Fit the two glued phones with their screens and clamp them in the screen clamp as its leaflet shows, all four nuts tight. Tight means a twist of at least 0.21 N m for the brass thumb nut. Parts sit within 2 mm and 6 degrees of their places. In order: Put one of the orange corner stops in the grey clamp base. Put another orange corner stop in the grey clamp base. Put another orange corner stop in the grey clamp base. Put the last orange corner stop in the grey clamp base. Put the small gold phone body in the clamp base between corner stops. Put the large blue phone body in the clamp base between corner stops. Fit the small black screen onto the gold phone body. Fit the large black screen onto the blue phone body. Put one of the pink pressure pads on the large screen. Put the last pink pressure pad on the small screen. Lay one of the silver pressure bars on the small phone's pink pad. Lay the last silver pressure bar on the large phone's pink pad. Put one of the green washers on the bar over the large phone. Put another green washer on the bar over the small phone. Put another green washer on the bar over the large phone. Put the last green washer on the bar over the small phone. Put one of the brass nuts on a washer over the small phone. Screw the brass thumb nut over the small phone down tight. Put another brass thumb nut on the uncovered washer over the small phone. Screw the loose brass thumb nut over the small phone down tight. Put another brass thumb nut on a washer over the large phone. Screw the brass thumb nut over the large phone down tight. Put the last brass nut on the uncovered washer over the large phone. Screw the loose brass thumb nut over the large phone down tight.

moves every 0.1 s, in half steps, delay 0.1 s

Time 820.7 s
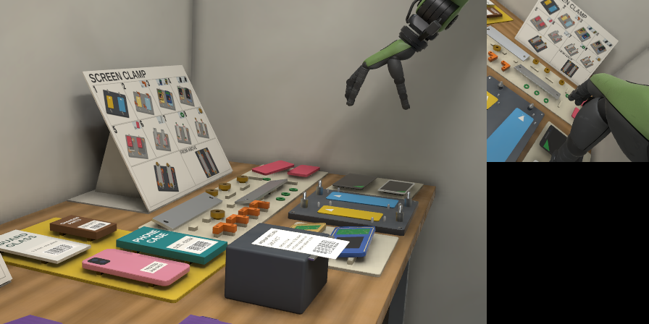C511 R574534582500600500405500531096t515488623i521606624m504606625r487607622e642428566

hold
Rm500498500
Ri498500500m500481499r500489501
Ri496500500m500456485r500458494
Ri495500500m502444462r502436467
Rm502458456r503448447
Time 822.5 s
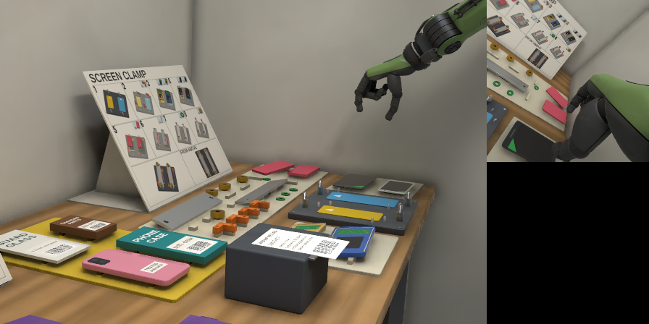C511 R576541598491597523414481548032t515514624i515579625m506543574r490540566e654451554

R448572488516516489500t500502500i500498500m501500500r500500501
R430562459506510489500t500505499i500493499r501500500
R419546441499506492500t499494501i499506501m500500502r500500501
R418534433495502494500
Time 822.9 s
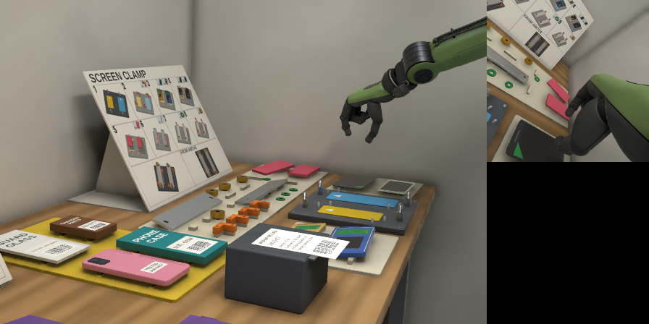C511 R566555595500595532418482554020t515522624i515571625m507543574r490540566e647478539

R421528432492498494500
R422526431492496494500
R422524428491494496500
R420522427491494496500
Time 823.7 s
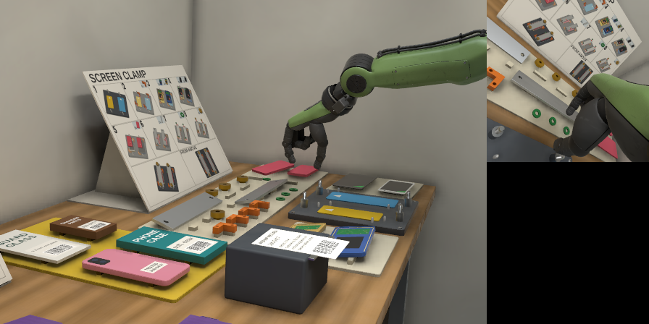C511 R533565566505598521413494549026t515518625i515575625m506543574r490540566e619498518

R429518428491488498500
R437516437491488498500
R450518450494490498500
R465522463496492499500
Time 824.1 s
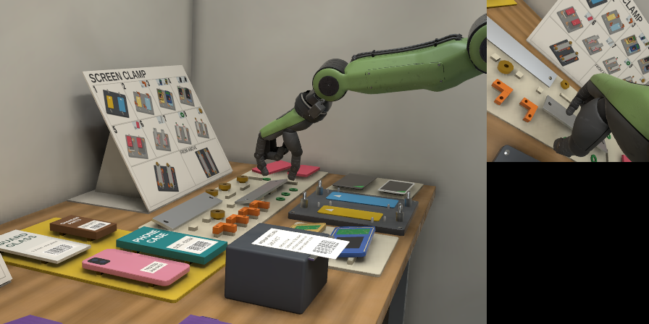C511 R520569552506599516409499542026t515518625i515575625m506543574r490540566e606500510

R481520478
R492510491
R500504497500500500500
hold
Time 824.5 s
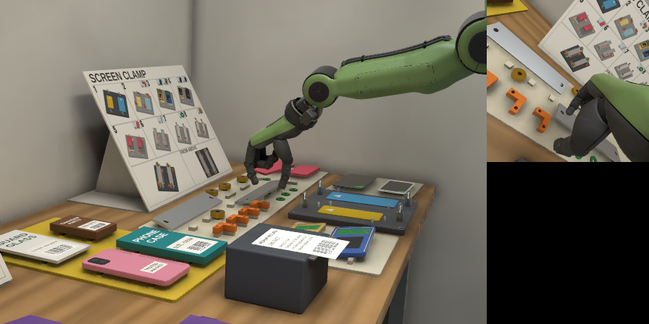C511 R516572549505599514408499539026t515518625i515575625m506543574r490540566e601500508

hold
R493508492500498500500
R483520479497496500500
R480530477497496500500
R487532485497498500500
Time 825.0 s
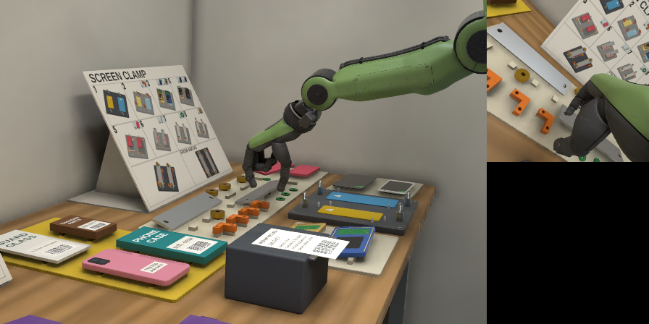C511 R515574547505599514407500538026t515518625i515575625m506543574r490540566e599500507

R495530494
R498524499
R502516501
hold
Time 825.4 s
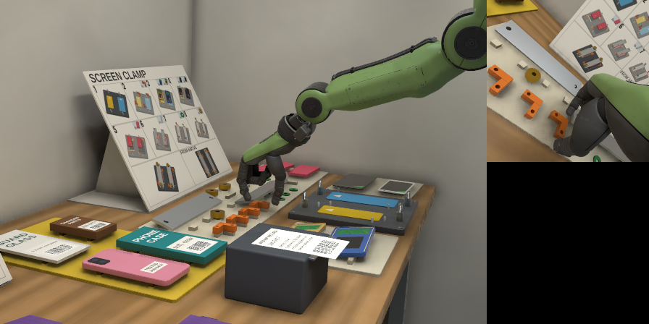C511 R513580545505599512407500537026t515518625i515575625m506543574r490540566e594499506

hold
Rt500502500i500499500
R501500498t500506500i500495500
Rt500506500
Rt500506500i500495500
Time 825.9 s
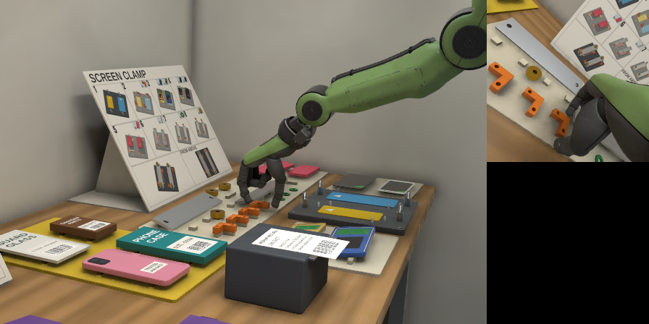C511 R513581545505599512407500537024t515520625i515574625m506543574r490540566e594499506

Rt500505500i500495500
Rt500504500i500495500
Rt500501500i500498500
Rt501506498i501494498m500500499r500500499
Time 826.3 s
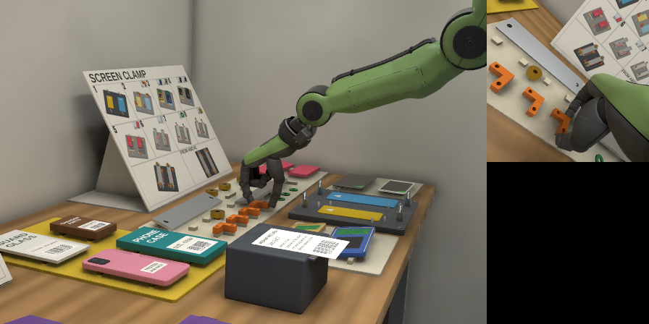C511 R513581545505599512407500537016t515525625i515569626m506543574r490540566e594499506

Rt501512497i501489497m500500497r500500497
Rt502515496i502486496
Rt501514497m500500497r500500497
Ri502486497m500500497r500500497
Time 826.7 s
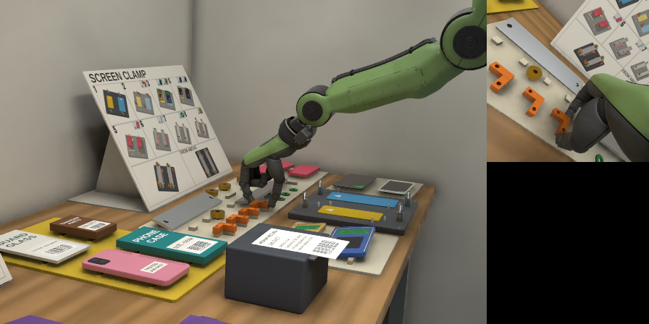C511 R513581545505599512407500537014t515526624i515568625m506543572r490540563e594499506

Rm500500497
Rm500500497r500500497
hold
Rt501514496m500500497r500501497
R498492499
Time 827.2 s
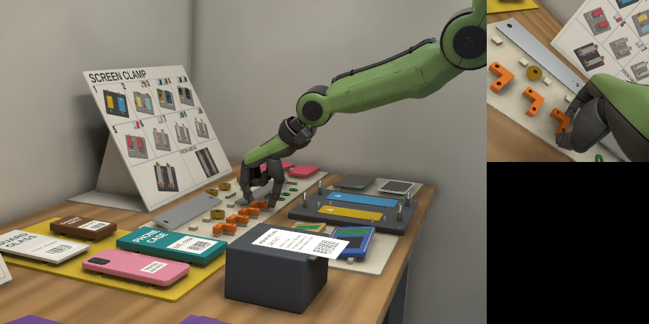C511 R513581545505599512407500537014t515526624i516568625m506543568r490540559e594499506

R498480499m500500497r500501498
R502460501
R508442503502502501500m500501498r500501499
R534448518502508501500
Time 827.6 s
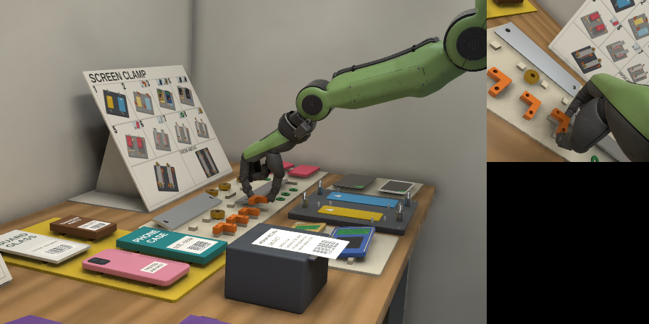C511 R513577545505599512407500537014t515527624i515568626m506544564r490541557e596500506

R572474537502516501500
R600496551503518500500
R608502552503518500500
R608502550503518500500
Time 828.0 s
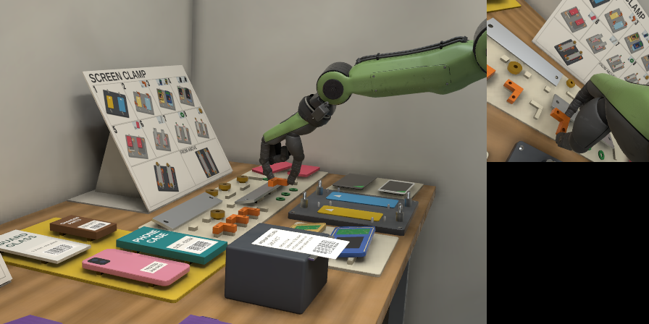C511 R525570551505599513411499545015t515527624i515568626m506544563r490542556e610501509

R608502547502518501500
R607500544502516501500
R607500544503514500500
R611500542503512500500
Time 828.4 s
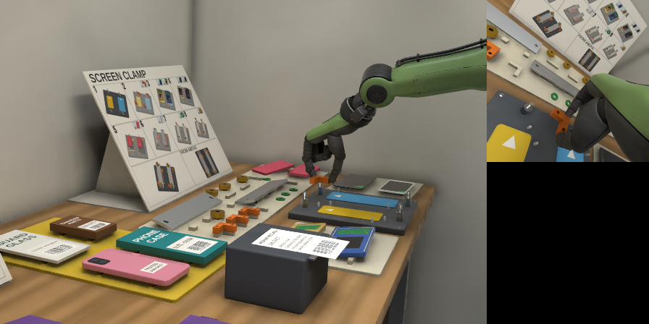C511 R547570561506599514417497556015t515527624i515568626m506545563r490542556e630498516

R613500540500510500500
R612498535500510500500
R611498532498508499500
R605502524496506499500
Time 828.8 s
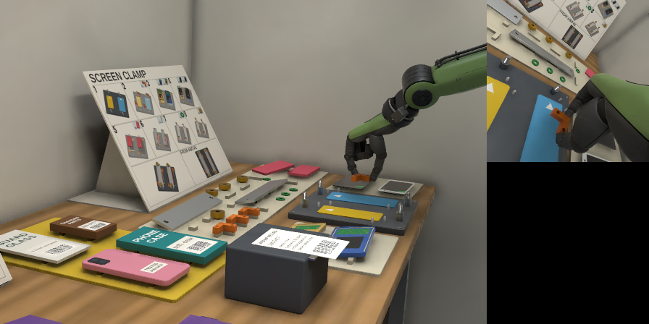C511 R570570569507599515422497562015t515527624i515568626m506545563r490542556e647489523

R594506519496506499500
R567518511496506499500
R535532504496508499500
R512534497
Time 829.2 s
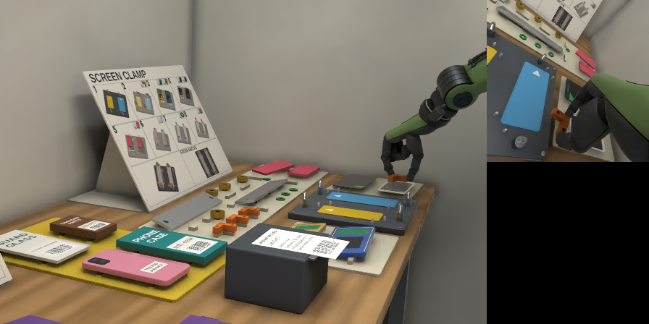C511 R589571573508599511424499565015t515527624i515568626m506544563r490542556e658479528

hold
hold
hold
hold
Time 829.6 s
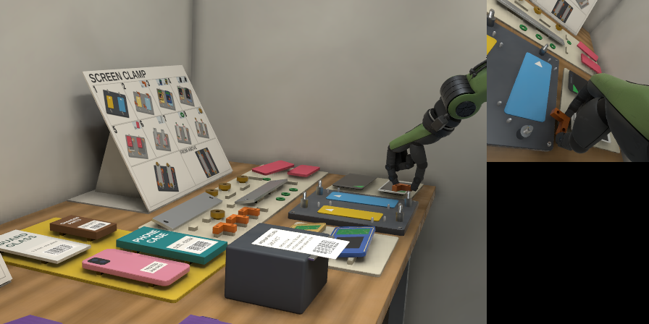C511 R591576572509599510426500567015t515527624i515568626m506544563r490542556e657482526

B500500505
B500500518
B500500536
R496500499 B500500552
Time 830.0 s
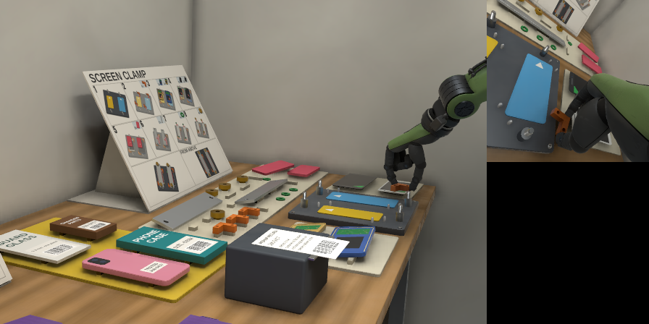C511 R589576572508599510425500566015t515527624i515568626m506544563r490542556e655482527

B500500563
B500500570
B500500571
B500500566
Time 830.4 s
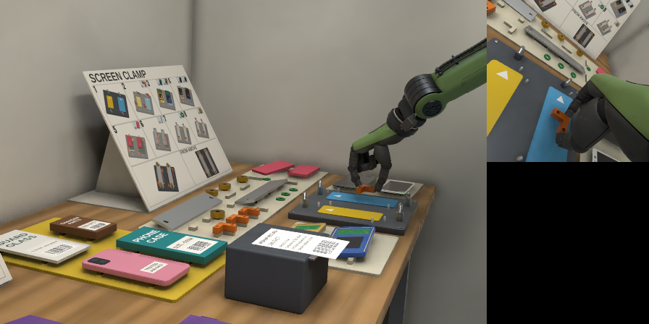C511 R566576565507599511415500553015t515527624i515568626m506544563r490542556e640482532

B500500555
B500500541
B500500523
R503500501
